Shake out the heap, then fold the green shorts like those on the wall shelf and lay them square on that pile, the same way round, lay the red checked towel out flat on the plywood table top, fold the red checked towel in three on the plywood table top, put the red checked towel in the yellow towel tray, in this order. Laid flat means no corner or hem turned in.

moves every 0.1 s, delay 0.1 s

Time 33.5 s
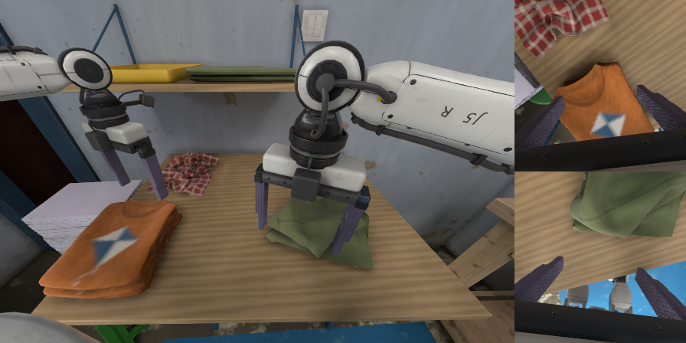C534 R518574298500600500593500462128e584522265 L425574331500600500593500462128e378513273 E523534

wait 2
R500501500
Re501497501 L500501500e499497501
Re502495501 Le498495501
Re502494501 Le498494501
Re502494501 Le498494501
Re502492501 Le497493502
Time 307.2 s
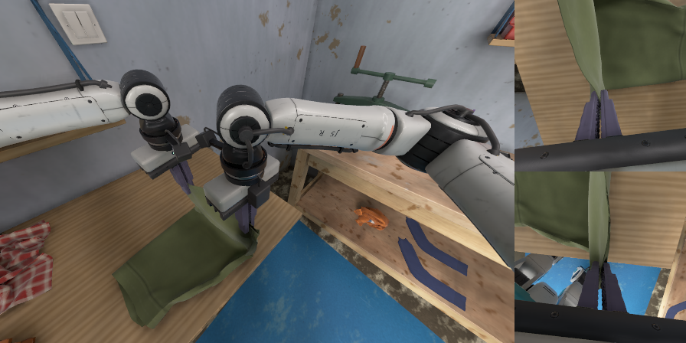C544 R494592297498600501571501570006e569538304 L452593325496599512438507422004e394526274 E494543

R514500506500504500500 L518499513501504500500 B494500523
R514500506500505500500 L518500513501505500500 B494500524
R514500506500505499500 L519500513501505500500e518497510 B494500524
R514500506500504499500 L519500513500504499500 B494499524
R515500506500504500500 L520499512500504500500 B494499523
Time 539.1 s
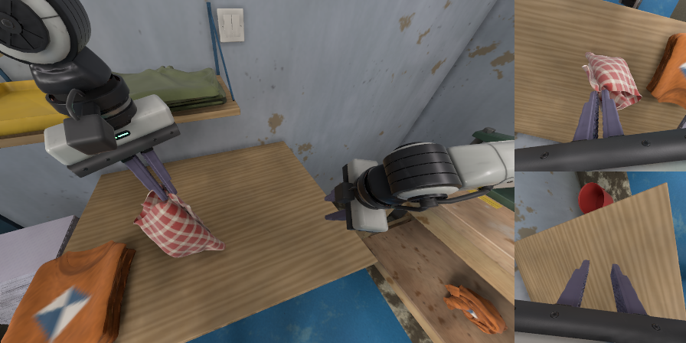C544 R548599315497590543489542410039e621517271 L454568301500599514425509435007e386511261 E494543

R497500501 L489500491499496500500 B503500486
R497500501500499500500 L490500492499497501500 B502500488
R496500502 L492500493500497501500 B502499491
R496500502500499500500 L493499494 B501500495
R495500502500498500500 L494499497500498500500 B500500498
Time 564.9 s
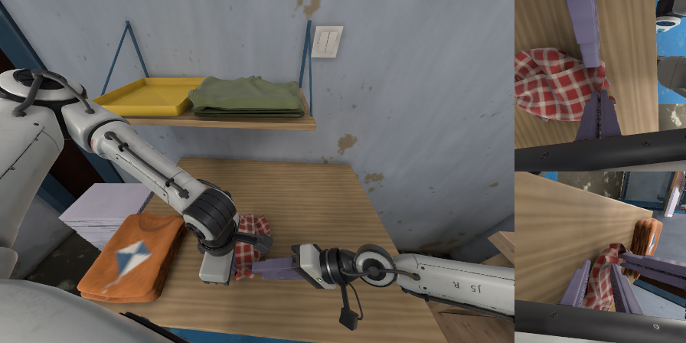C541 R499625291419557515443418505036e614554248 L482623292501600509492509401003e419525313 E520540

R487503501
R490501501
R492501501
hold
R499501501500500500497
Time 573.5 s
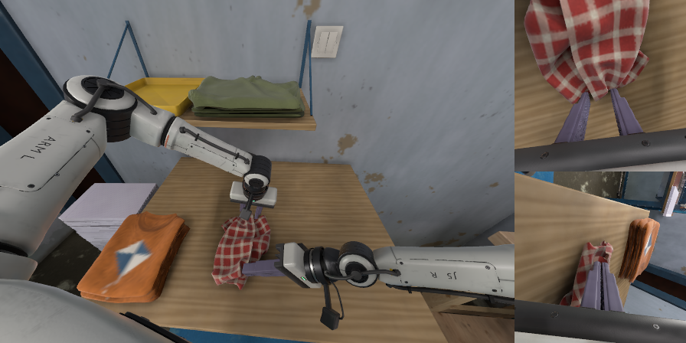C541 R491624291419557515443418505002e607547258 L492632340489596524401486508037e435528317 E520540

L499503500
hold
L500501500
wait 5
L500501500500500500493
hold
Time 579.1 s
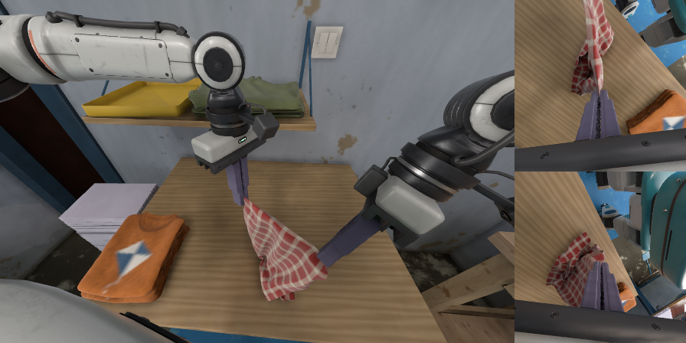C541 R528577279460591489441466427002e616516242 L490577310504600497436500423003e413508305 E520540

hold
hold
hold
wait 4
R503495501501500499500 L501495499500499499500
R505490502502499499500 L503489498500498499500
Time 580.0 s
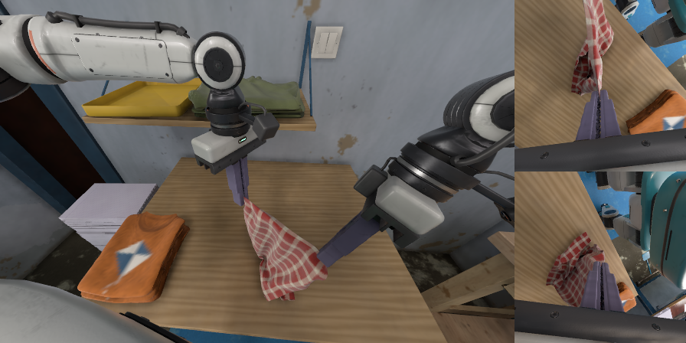C541 R528577279460591490441466427002e616516242 L490577310504600497436500423003e413508305 E520540

R508484502503497498500 L504483497500497498500
R510480503504495496500 L506479497501496497500
R512476504505494495500 L507475496501494496500
R513473505506493495500 L508471496500493496500e499488492
R514470505506493495500 L508469495500493496500e500487492
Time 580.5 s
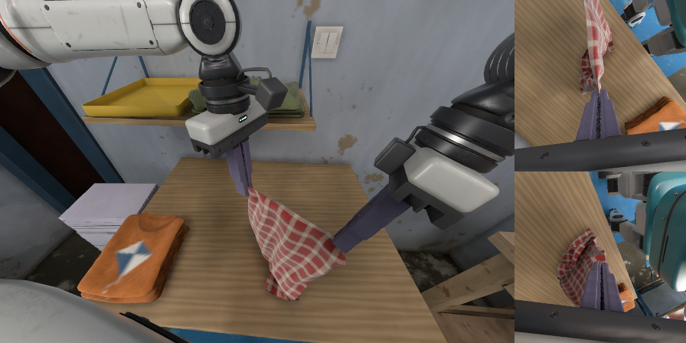C541 R533568280465594493444473422002e616511240 L493568309509600499442504419003e412504303 E520540

R515469505506493495500 L509468495500494496500e501487492
R515469505506493495500 L509468495500494496500
R514470505506494495500 L509468495500493496500
R513469504507494495500e495484492 L509468495501494496500
R513468503507495495500 L509468495502496497500
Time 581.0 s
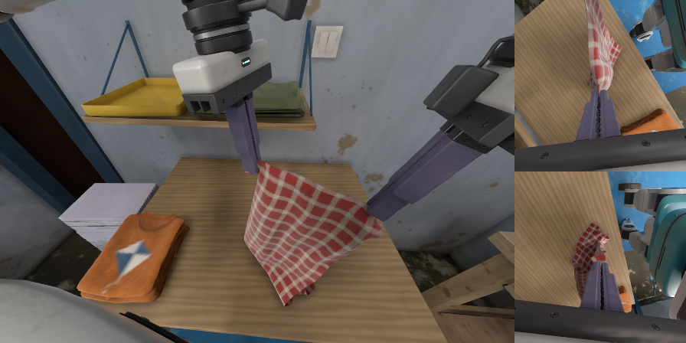C541 R541549283475597502454489412002e614505236 L498548306517598501455509411003e413497298 E520540

R512468502507496496500 L509468495502497497500
R512468501507496496500 L509468496502497497500e506485491
R511467501507497496500 L508468496502497497500e506484489
R510467501508497496500 L508468495503496497500
R510469501508496495500 L508469495503497497500
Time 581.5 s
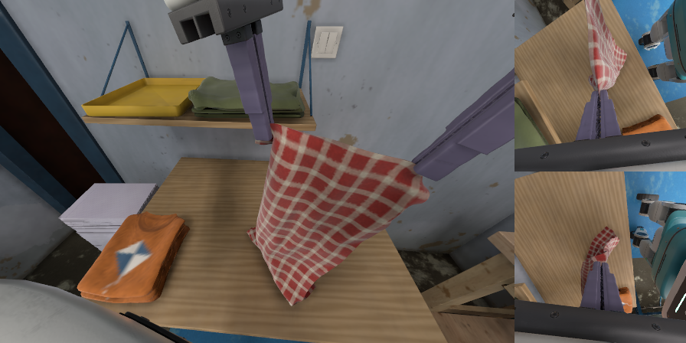C541 R547531284481597513460505408002e612497231 L503530303523597506461515409003e416490294 E520540

R510469501507496495500 L508470496502497498500
R509472501506497496500 L507474497502497498500
R508477500506498497500 L506478497502498498500
R506482500505499498500 L505482497502498498500e505491492
R504487500503499499500 L503487498e504493493
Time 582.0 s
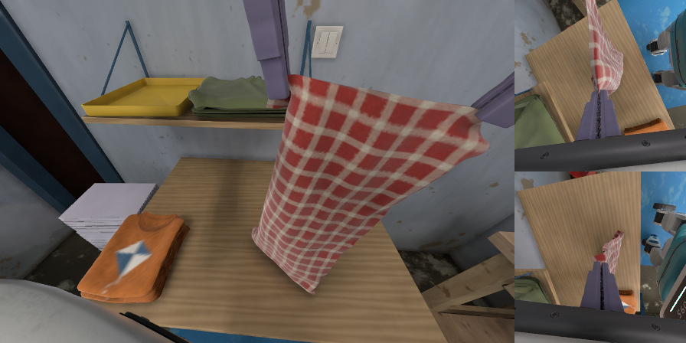C541 R552517285486596524466518408002e610492228 L506517302526596511466520408003e421484290 E520540

R502493500 L502493499
hold
hold
R500500500
hold
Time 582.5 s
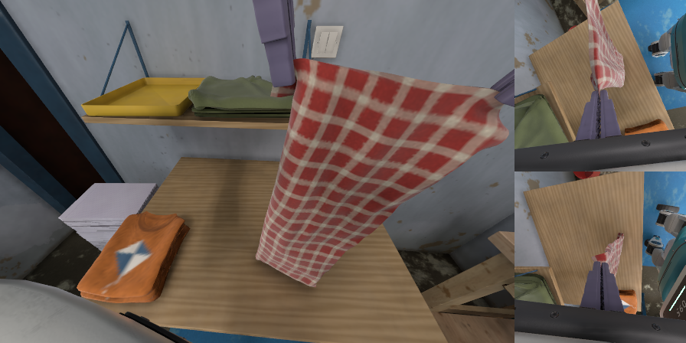C541 R553513285487596526467521408002e609491227 L507513301527596513467521408003e422482288 E520540

hold
hold
B499500501
B491500507
B477500518
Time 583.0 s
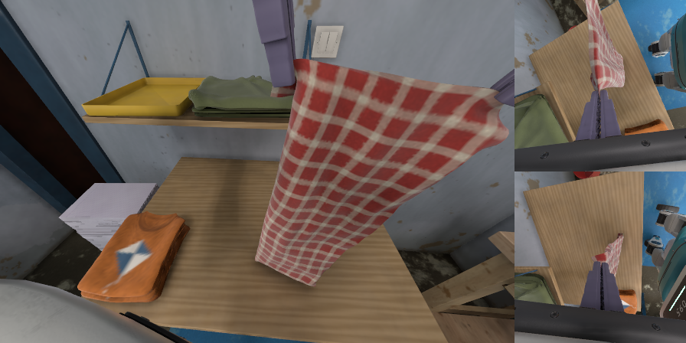C541 R553513285487596526467521408002e609491227 L507513301527596512467521408003e422482288 E520540

B463499530
R497498496 B452498539
L498498497 B444498545
B441498547
B444497546
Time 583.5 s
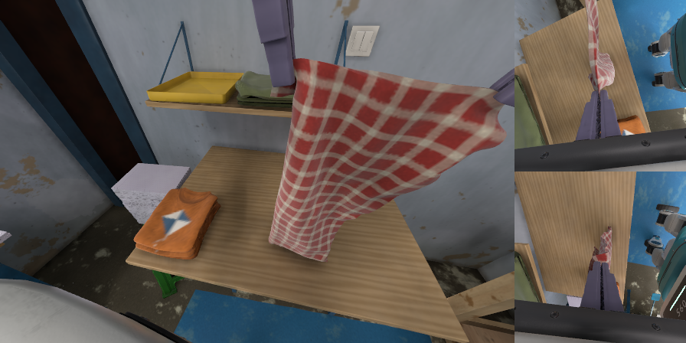C541 R553513285487596526467521408002e611491228 L507513301527596512467521408003e425482292 E520540

R500500500 L500500500 B450498541
B460499533
B473499522
B488499510
R503501502
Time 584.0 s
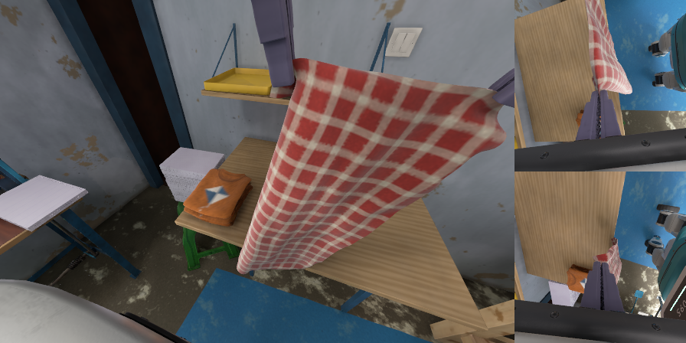C540 R553513285487596527467521408002e610491228 L507513301527595513467522408003e423482290 E520540

hold
hold
hold
hold
hold
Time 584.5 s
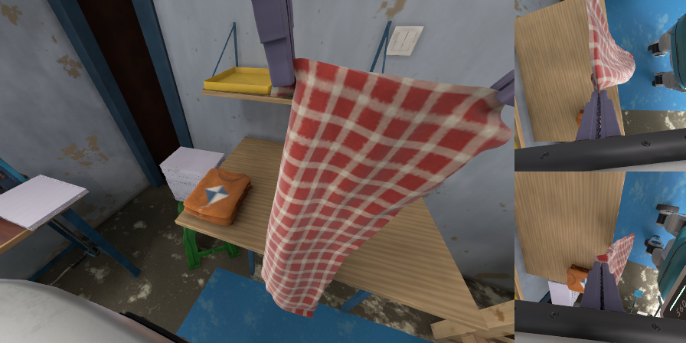C541 R553513285487596526467521408002e610491228 L507513301527596513467521408003e422482288 E520540

hold
hold
hold
hold
E496500
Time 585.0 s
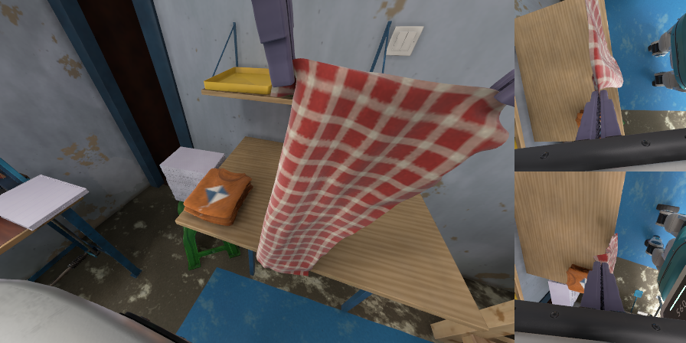C541 R553513285487596526467521408002e609491227 L507513301527596513467521408003e422482288 E520540

E479500
E452500
E429500
E426500
E445500
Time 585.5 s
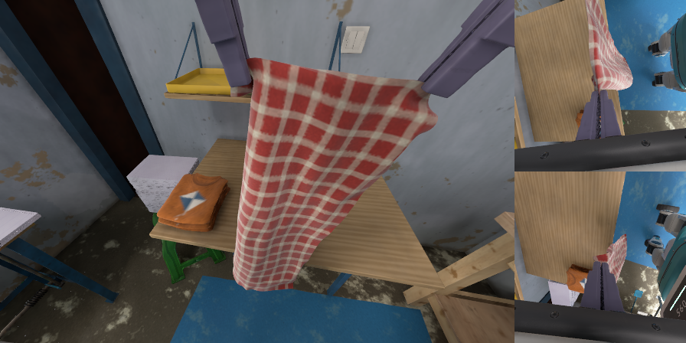C541 R543513293483596524482521404002e608491245 L495513301524596517483521404003e413482275 E511540

hold
hold
hold
hold
hold
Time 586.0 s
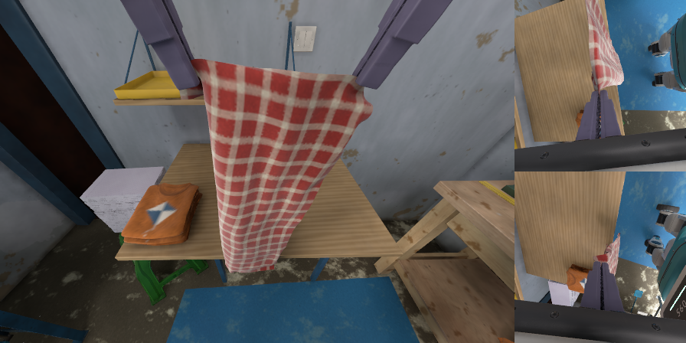C541 R529513299479596520501521402002e602491265 L480513299521596521501521402003e405482257 E500540

hold
hold
hold
hold
hold
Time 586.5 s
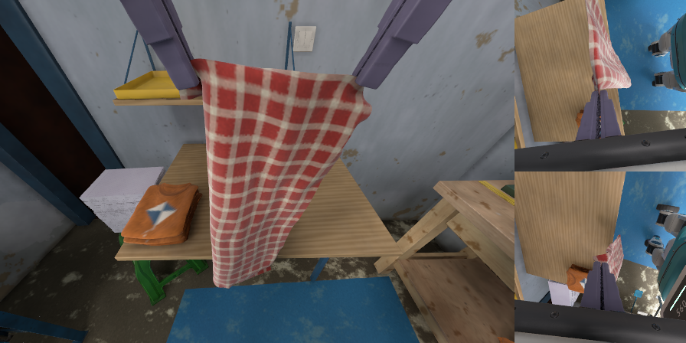C541 R529513299479596520501521402002e602491265 L480513299521596521501521402003e405482257 E500540

hold
hold
hold
hold
hold
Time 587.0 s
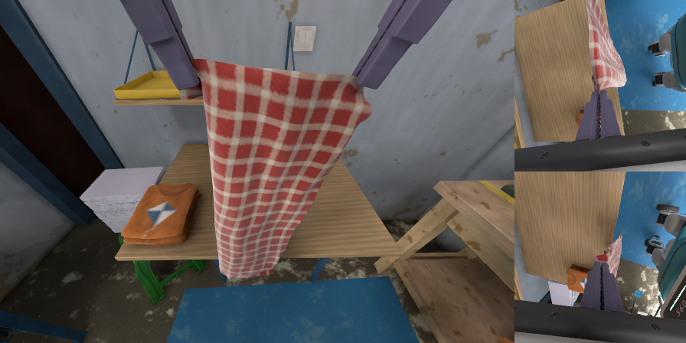C541 R529513299479596520501521402002e602491265 L480513299521596521501521402003e405482257 E500540

hold
hold
hold
hold
hold
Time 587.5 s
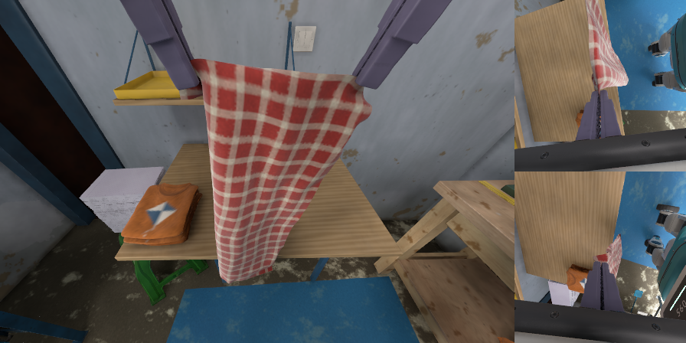C541 R529513299479596520501521402002e602491265 L480513299521596521501521402003e405482257 E500540

hold
hold
hold
hold
hold
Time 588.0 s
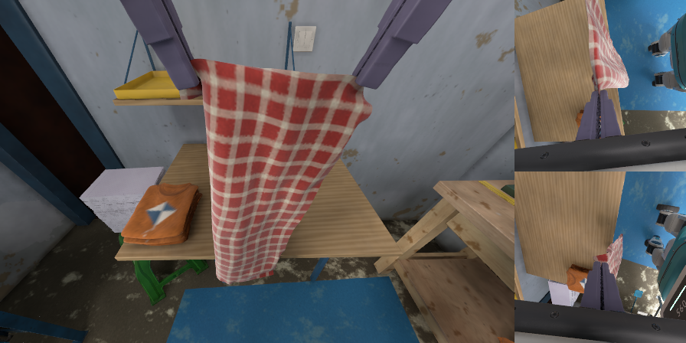C541 R529513299479596520501521402002e602491265 L480513299521596521501521402003e405482257 E500540

hold
hold
hold
hold
hold
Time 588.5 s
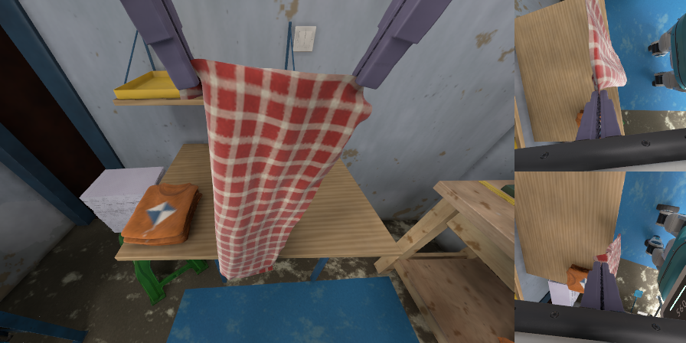C541 R529513299479596520501521402002e602491265 L480513299521596521501521402003e405482257 E500540

hold
hold
hold
hold
hold
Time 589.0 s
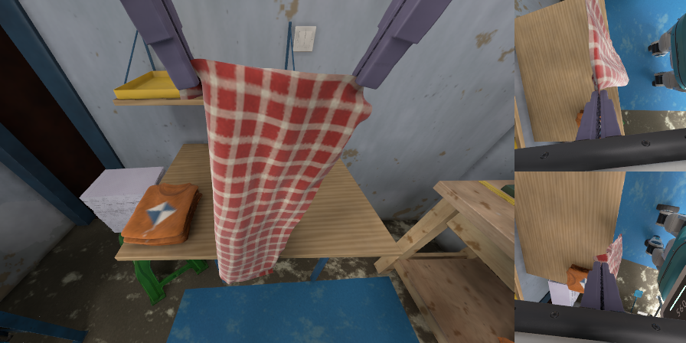C541 R529513299479596520501521402002e602491265 L480513299521596521501521402003e405482257 E500540

hold
hold
hold
hold
hold
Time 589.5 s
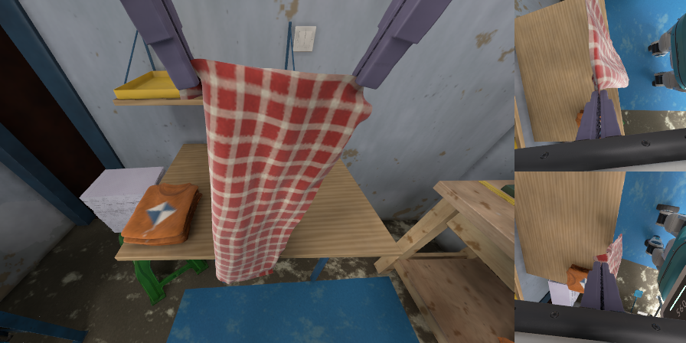C541 R529513299479596520501521402002e602491265 L480513299521596521501521402003e405482257 E500540

hold
hold
hold
hold
hold
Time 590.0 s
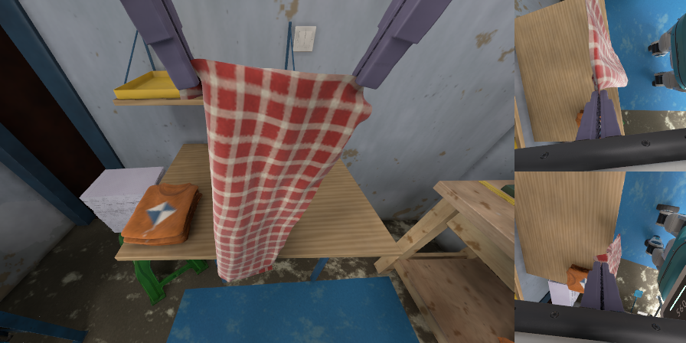C541 R529513299479596520501521402002e602491265 L480513299521596521501521402003e405482257 E500540

hold
hold
hold
hold
hold
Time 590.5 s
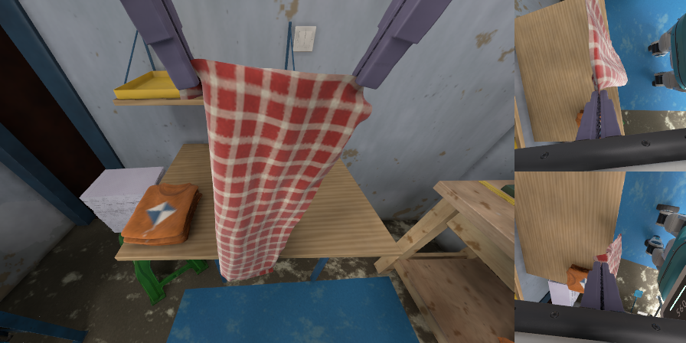C541 R529513299479596520501521402002e602491265 L480513299521596521501521402003e405482257 E500540

hold
hold
hold
hold
hold
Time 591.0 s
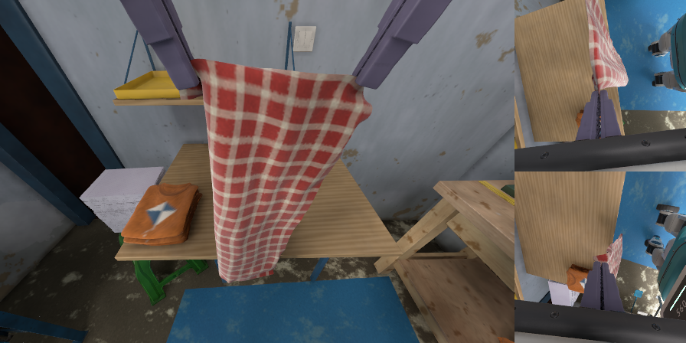C541 R529513299479596520501521402002e602491265 L480513299521596521501521402003e405482257 E500540

hold
hold
hold
hold
hold
